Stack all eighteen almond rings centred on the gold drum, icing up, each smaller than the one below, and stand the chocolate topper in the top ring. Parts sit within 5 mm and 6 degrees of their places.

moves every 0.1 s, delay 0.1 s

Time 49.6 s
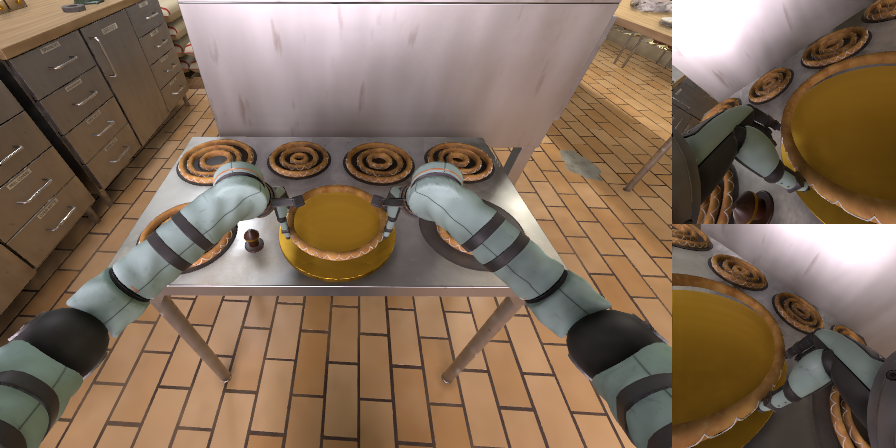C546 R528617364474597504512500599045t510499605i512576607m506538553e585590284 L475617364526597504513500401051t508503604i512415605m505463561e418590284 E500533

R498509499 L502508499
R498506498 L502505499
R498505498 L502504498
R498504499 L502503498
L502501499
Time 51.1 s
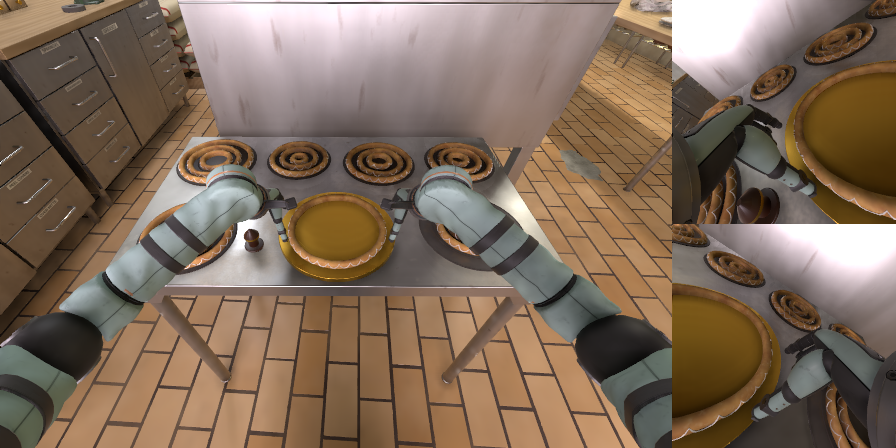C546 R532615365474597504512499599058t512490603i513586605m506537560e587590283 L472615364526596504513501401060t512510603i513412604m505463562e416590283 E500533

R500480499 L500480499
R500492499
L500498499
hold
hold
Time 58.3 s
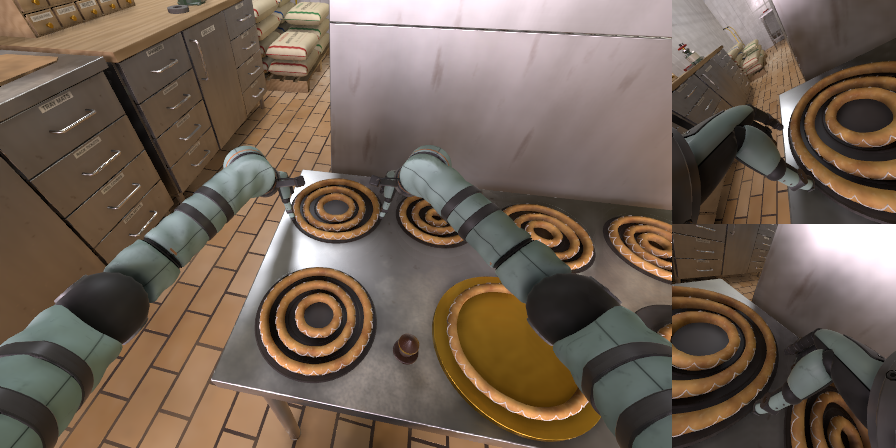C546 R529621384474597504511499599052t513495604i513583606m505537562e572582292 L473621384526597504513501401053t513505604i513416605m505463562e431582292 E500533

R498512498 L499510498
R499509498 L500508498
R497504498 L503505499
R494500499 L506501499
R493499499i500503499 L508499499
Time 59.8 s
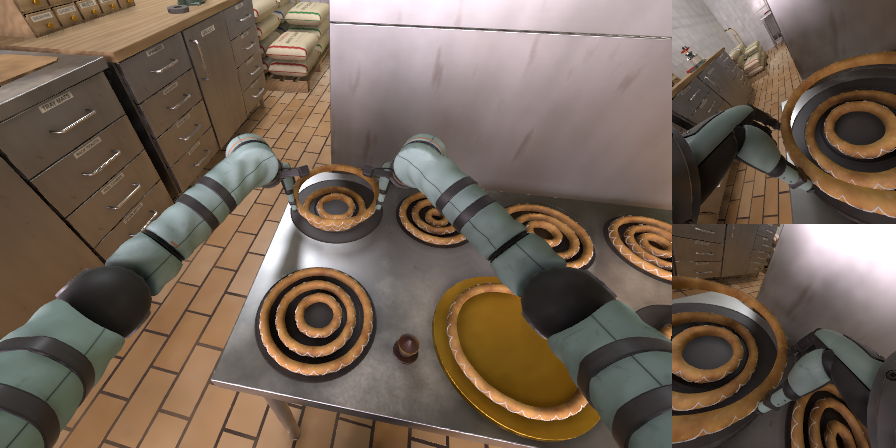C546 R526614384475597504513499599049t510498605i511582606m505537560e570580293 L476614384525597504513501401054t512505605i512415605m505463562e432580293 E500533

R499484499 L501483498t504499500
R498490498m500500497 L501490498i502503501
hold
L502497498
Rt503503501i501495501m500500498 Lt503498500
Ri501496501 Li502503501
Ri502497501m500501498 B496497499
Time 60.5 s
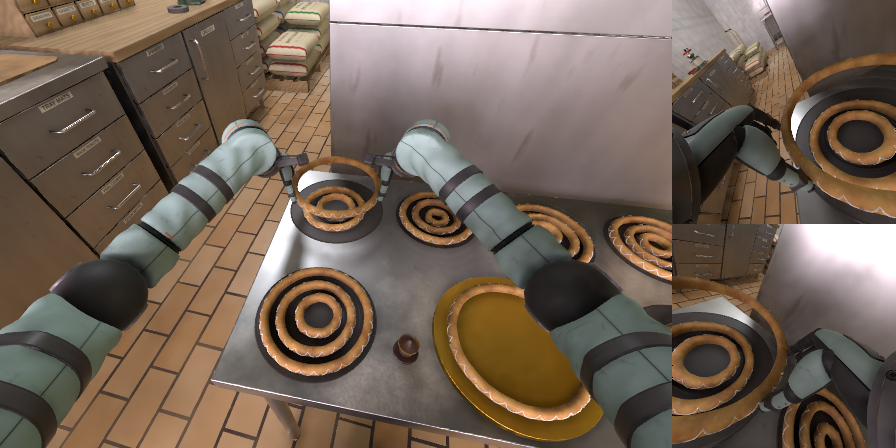C547 R526609384475597504513499599047t509499605i511581606m505537556e570578294 L476609384525597504513501401054t513506604i513416605m505463562e432578294 E500533

Ri502496501 B488492496
Rt504505501i502494501 B479487493
Rm500500499 B471482491
Rt503505501 B464478489
Rt503504501i502496501 B457474487
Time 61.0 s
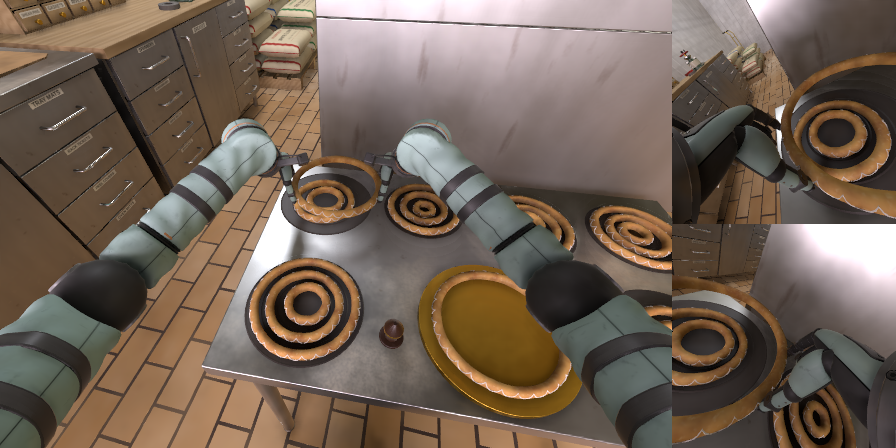C547 R526609383475597504513499599047t510499605i511581606m505538554e571578293 L476609383526597504513501401053t513505604i513416605m505463562e432578292 E500533

Rt503502500i501498501 Lt503498501i502504502 B452471485
Rt503500500i501499500m500500502 B449468484
Rm500500503 B446466483
Rt503503501i502496501 B444466483
Ri502496501m500500501 B444466483
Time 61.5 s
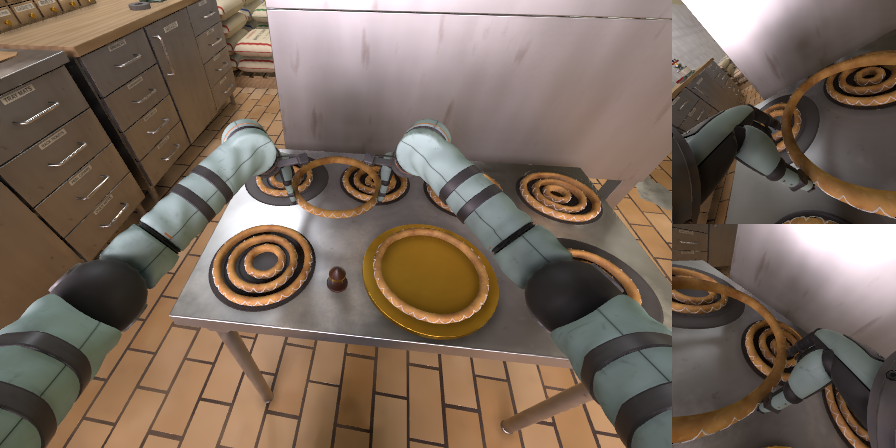C547 R526609384475597504513499599048t509498605i511580606m505537555e571578294 L476609384525597504513501401053t513505604i513416606m505463562e432578293 E500533

Rt503506501i502496501m500500499 B445466483
Rm500500498 B447468483
Rt503506501m500500498 B452471484
Rm500500498 Lt504497501 B457473486
B463477489
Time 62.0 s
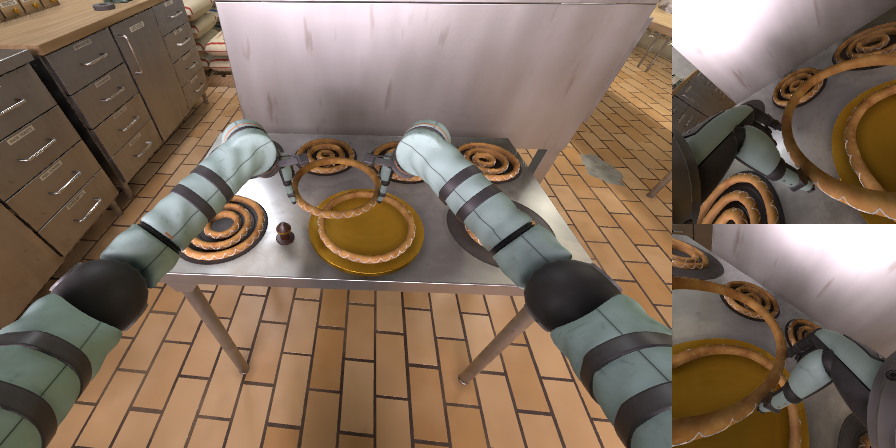C546 R525609384474597504513499599046t510499605i511578607m505537554e570578295 L475608384525597504513501401053t512506604i513417606m505463562e431578294 E500533

B470482491
Li501503500 B478487493
Lt504497501 B487491496
B495496498
hold
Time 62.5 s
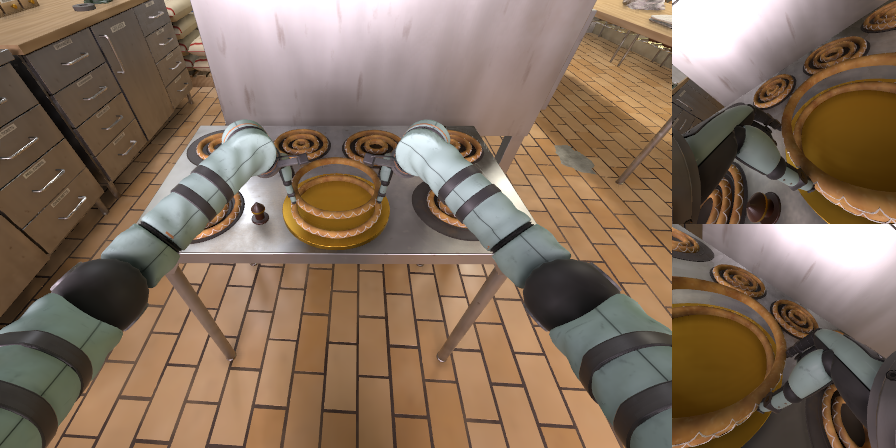C546 R525609385474597504513499599046t510499605i511578607m505537553e569578296 L475608385525597504513501401053t512506604i513417605m505463562e431578295 E500533

hold
hold
hold
Li502502501
Lt505496500
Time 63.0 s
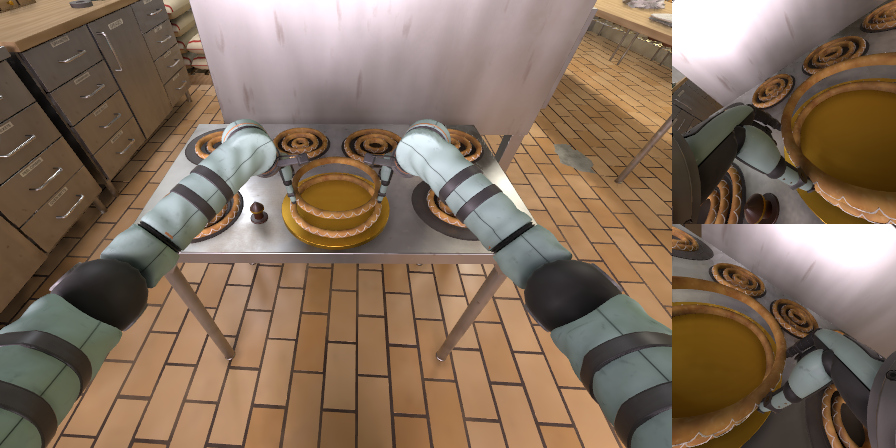C547 R526609384475597504513499599046t509499605i511578607m505537553e570578294 L476609384525597504513501401053t512505605i513417605m505463562e432578294 E500533

hold
hold
hold
R498502498 L501502499t504498501i501504502
R497508499 L501507499
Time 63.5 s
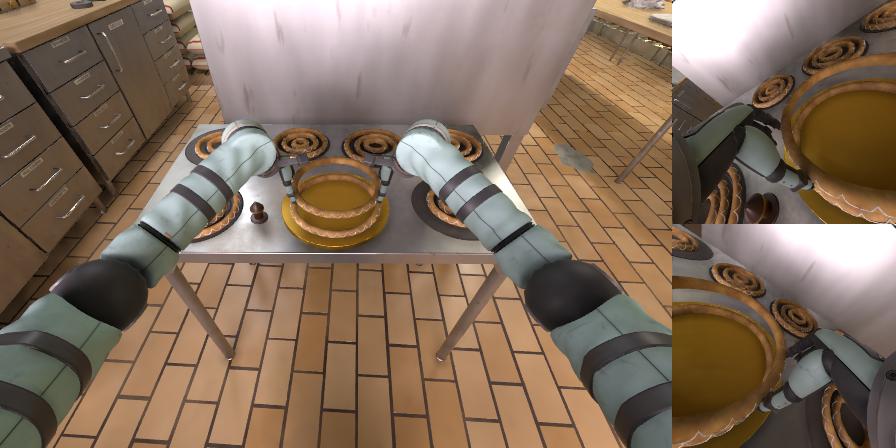C547 R526609384475597504513499599046t510499605i511579607m505537553e570578294 L476609384525597504513501401053t513504604i513415605m505463562e432578294 E500533

R496512499 L501512499
R496513499 L500514500i501504501
R497512499 L500512499
R498508499 L501508498
R498506498 L502506498
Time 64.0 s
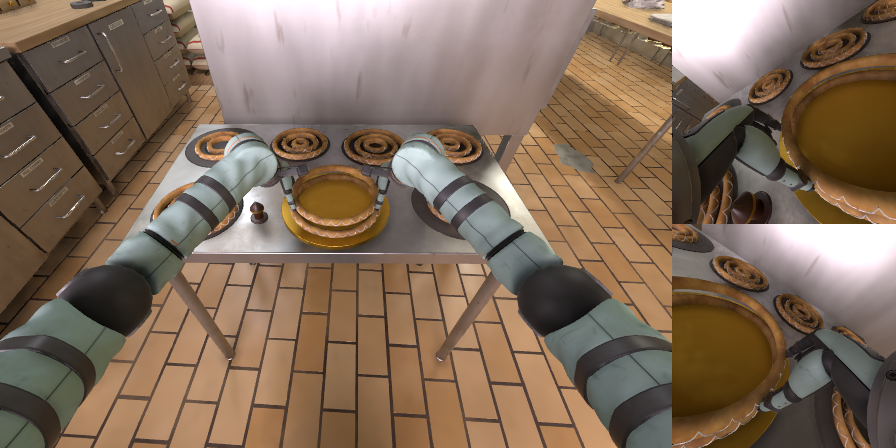C547 R525616385475597504513499599046t509500605i511578607m505537553e569580293 L475616385525597504513501401053t512505604i513417606m505463562e433580293 E500533

R498505498 L502505498
R498504498 L502504498
R498503498 L502503498
hold
Lt505497501
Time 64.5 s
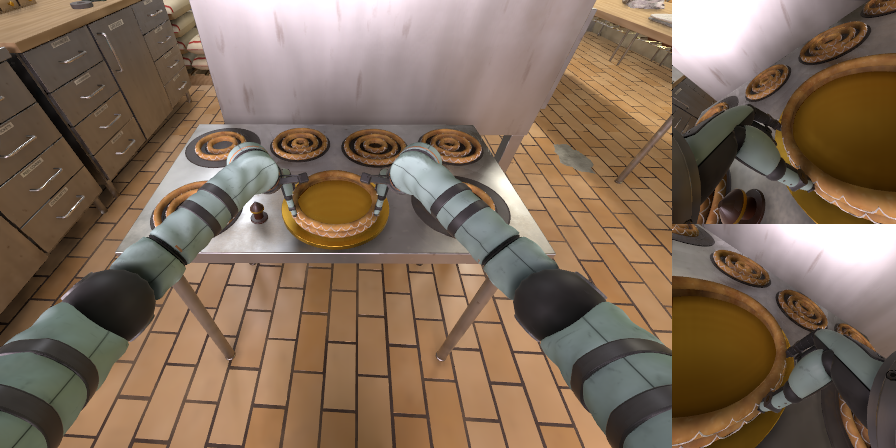C547 R525620385475597504513499599046t509499605i511579607m505537553e568581293 L475620385525597504513501401053t513505604i512417605m505463562e433582292 E500533

hold
hold
R505498498t503504501i501498501 L496497499t505503500i502497500
R510496498t503498500i501503499m500499504 L490496498t505504499i502496499
R509493498t502491499i501510498m500499508 L491493498t503505499i501494499
R505490498t501488498i501512497m500500507 L495490498t497504499i499496499
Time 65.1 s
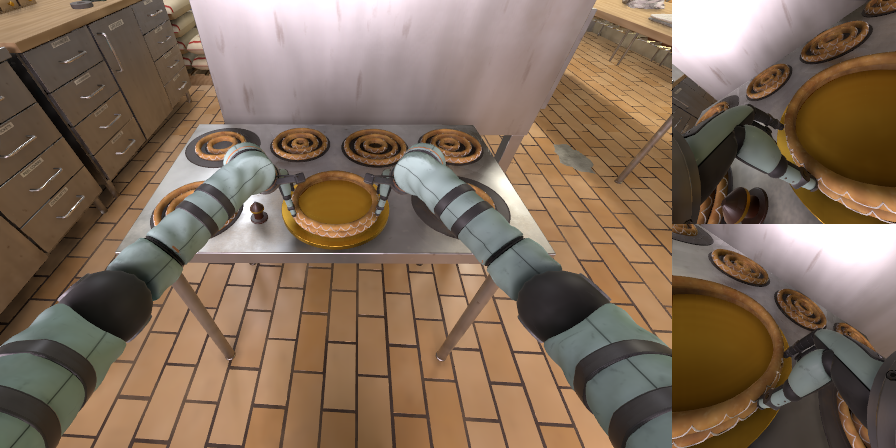C547 R527620385474597504512499599043t512501606i512577607m505537554e569582293 L473620385526597504513501401056t517507604i514415605m505463562e432582292 E500533

R503484498m500500505 L497483498t496502499
R501477498m500500503 L499478498
R500474499 L500475499t498500500
R500476499 L500476499
R500485498 L500484498
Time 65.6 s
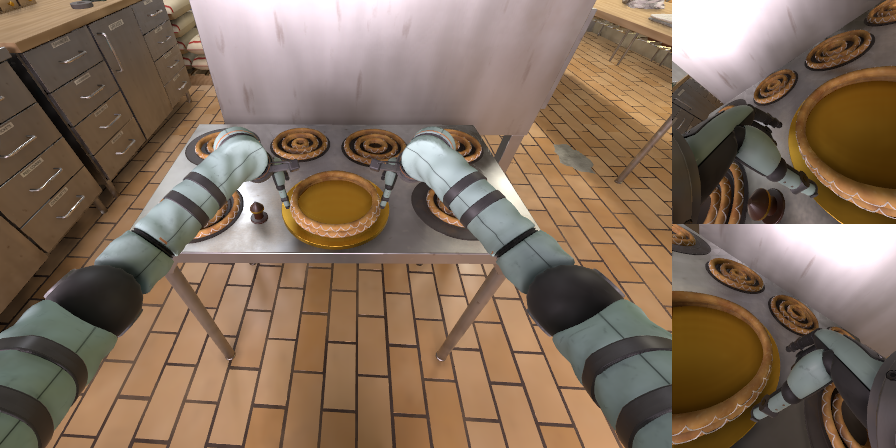C546 R528611385474597504512499599060t513490603i513589604m505536562e571579294 L471611385526597504513501401061t513510603i513411604m505463562e430579293 E500533

R500494498
L500498499
hold
B500501501
B503508508
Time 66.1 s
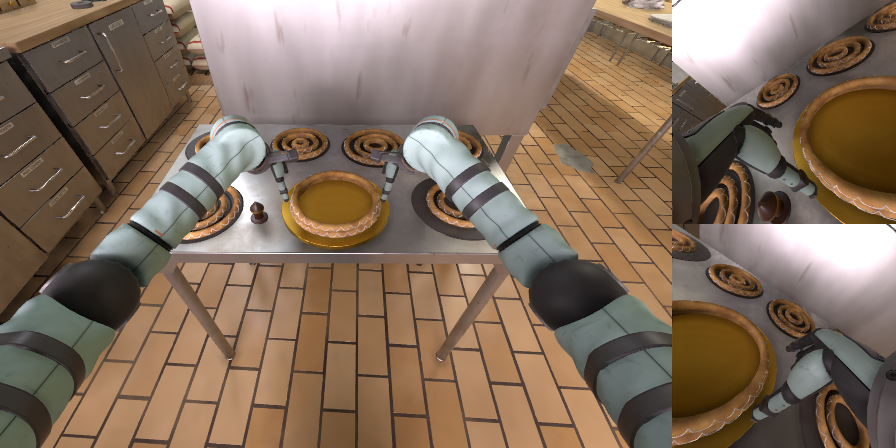C547 R528607385474597504512499599060t513490603i513589604m505536562e571578294 L472607385526597504513501401061t513510603i513411604m505463562e430578293 E500533

R500498498 B507521522
B510536536
B513546546
B514552552
B514552552
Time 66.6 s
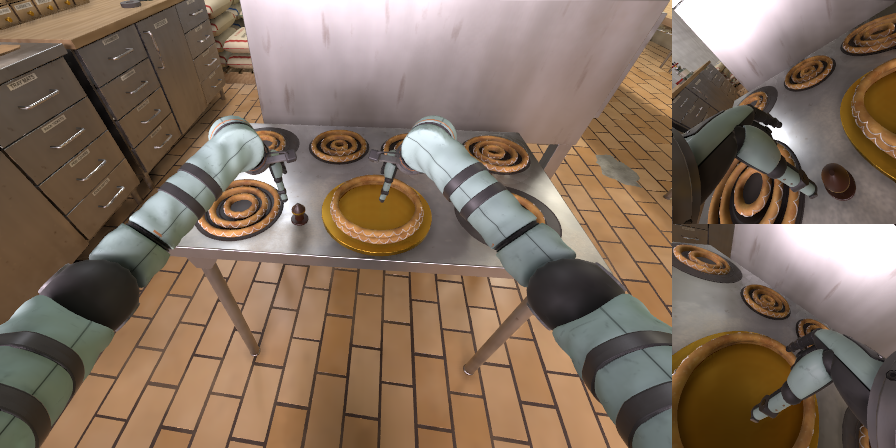C546 R527608385474596504512499599060t513490603i513589604m505536562e569578294 L470607385525597504513501401061t513510603i513411604m505463562e428578293 E500533

B513546547
B511536538
B507523524
B502510509
hold
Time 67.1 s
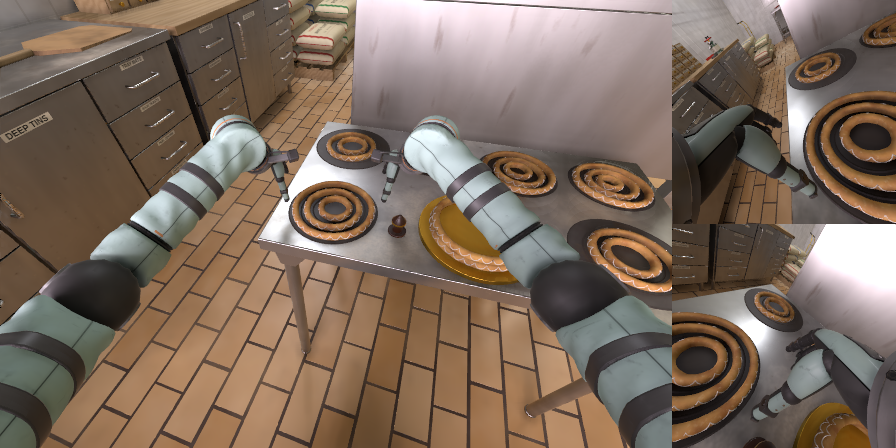C547 R530607384475597504512499599060t513490603i513589604m505536562e574578293 L473607384526596504513501401061t513510603i513411604m505463562e432578293 E500533

hold
hold
hold
hold
hold
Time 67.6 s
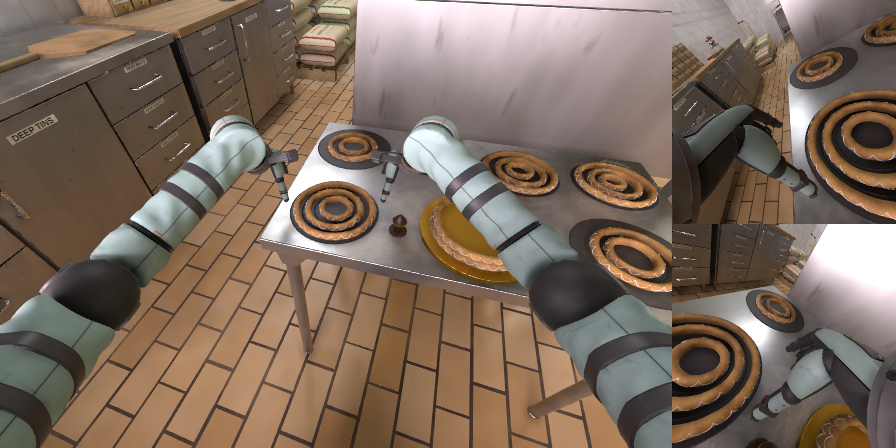C546 R528607385474597504512499599060t513490603i513589604m505536562e571578294 L471607385526597504513501401061t513510603i513411604m505463562e429578294 E500533

hold
hold
hold
R499505497t500505501i500497501 L501505497t500497501i500503501
R497513496i500496501 L502513496t500495501i500504501
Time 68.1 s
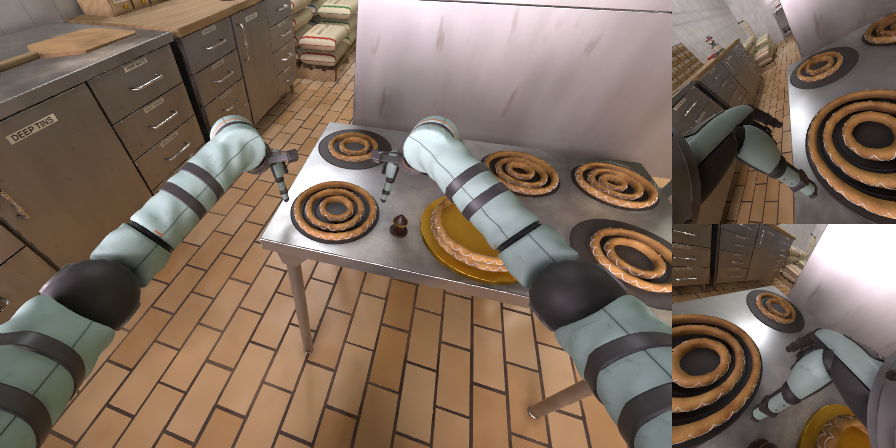C546 R528607385474597504512499599060t513490603i513589604m505536562e571578294 L471607385526597504513501401061t513510603i513411604m505463562e429578294 E500533

R496520495i500496501 L503520495i500505501
R496524494i500497501 L504524494t500496501i500506501
R497521494 L504520494t500499500i500501500
R497513495 L503513495
R499506497 L501506497
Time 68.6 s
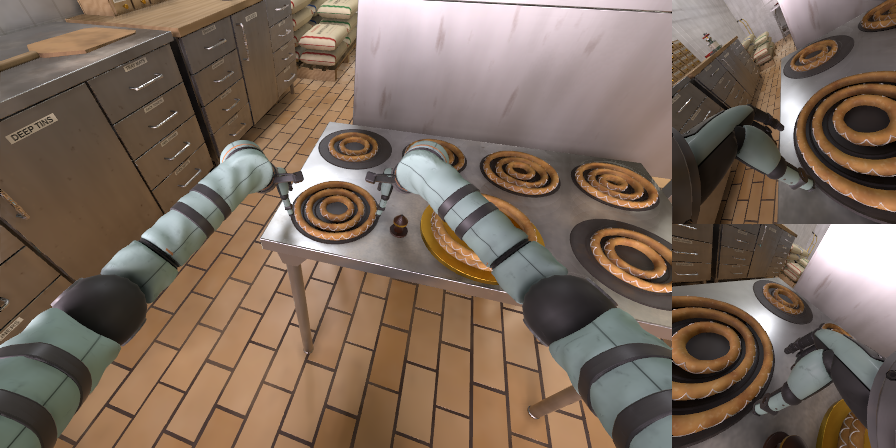C547 R527619383474597504512499599053t513495604i513584605m505536562e571583292 L473618383526597504513501401052t513505605i513418605m505463562e430583291 E500533

R500501498
L500498498
hold
R500499498 L500499498
R500504499 L500505499
R500510499 L500511499
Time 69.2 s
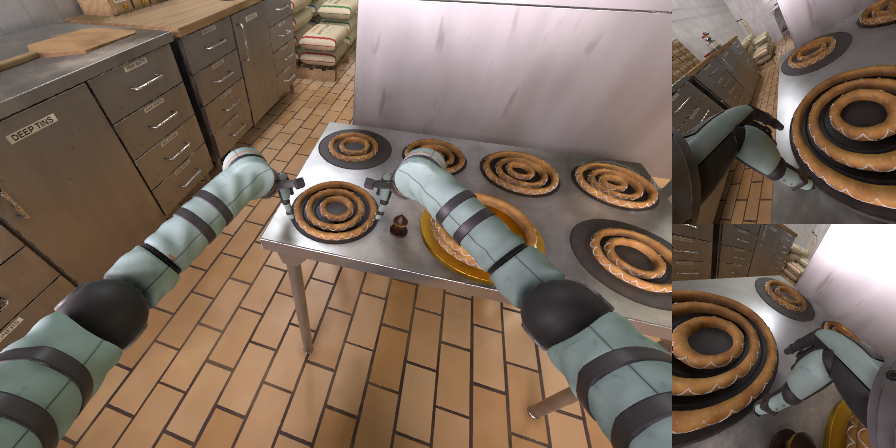C546 R526621382474597504512499599053t513495604i513583606m505536562e571584291 L474621382526597504513501401053t513505604i513417605m505463562e430584291 E500533

R500511499 L501512498
R499508499 L502509498
R496504499 L504504499
R494501499 L506501499
R494499499i499502499 L507499499
